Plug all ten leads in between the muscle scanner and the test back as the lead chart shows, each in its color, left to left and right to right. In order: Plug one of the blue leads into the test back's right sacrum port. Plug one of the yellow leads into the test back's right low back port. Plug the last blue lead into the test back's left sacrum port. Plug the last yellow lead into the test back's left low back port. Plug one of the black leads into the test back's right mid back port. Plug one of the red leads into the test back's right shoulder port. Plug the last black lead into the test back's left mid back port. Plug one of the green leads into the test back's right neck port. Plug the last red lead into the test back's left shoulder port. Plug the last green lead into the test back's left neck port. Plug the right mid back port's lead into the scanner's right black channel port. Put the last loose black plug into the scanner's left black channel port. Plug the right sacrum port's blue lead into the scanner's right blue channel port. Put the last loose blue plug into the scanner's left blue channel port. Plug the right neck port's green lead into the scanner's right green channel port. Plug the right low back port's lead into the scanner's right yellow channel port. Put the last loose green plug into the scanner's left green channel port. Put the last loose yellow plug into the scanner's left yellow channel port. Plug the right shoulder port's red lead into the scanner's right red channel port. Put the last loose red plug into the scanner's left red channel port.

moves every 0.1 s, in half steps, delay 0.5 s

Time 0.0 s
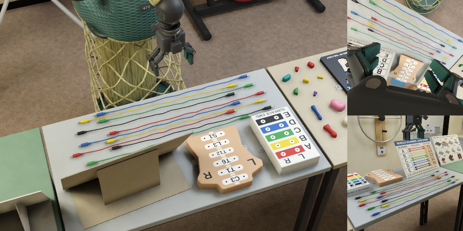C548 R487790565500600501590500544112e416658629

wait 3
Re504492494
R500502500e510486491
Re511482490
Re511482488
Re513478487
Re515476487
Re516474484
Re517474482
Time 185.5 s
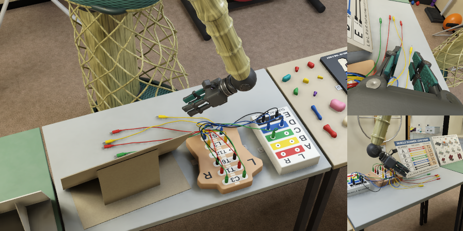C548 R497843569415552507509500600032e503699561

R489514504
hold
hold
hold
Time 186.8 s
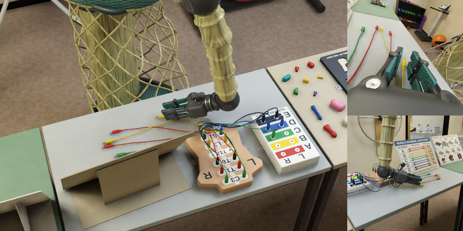C548 R482856575407535509510501600020e510718562

R494508502
R492508502
R492508502
R494508502
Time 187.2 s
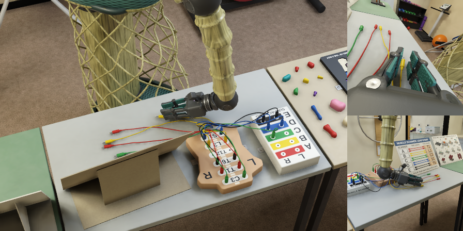C548 R480857576407535508509501600020e511719562

R494508502e494506494
R500500500e500498500
hold
hold
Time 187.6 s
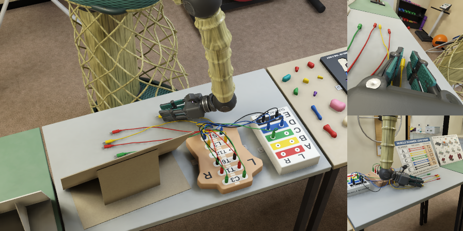C548 R479859577407535508509500600020e511721562

hold
hold
hold
R500500500500500500480
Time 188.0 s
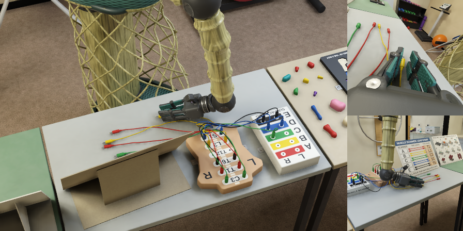C548 R479860576407535508509500600020e511721562

hold
hold
hold
R502488499
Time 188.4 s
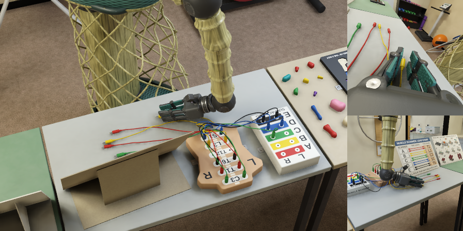C548 R479860577407535508509500600020e511721562

R504466499
R510442497500500494500
R523420493499500484500e463402495
R543410482497500472500e441378492
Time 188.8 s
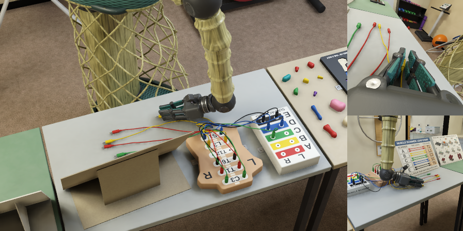C548 R479860577407535508509500600011e511721562

R560414470497498459500e424370493
R576424461497496451500e413380492
R590438454496498449500e411402491
R600450451495498447500e415426490
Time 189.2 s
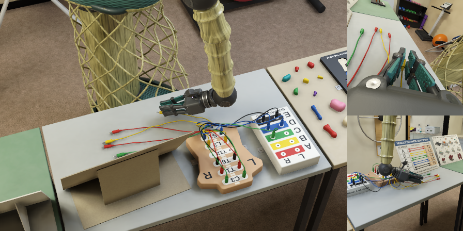C548 R482848575409540508509500600011e507707562

R607464447497496444500e417448485
R611474445497496444500e424468478
R612482443497498444500e431486474
R614490444496498442500e439498473
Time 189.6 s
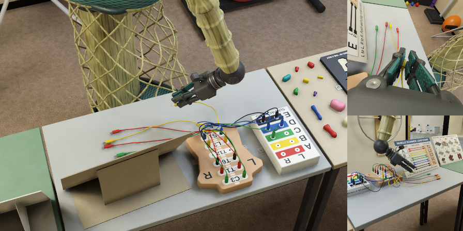C548 R498831567428570505507500600011e489681560

R614496444498496442500e444512470
R614502444498496442500e452526467
R615508446498498442500e461538464
R616518448499498444500e473552462
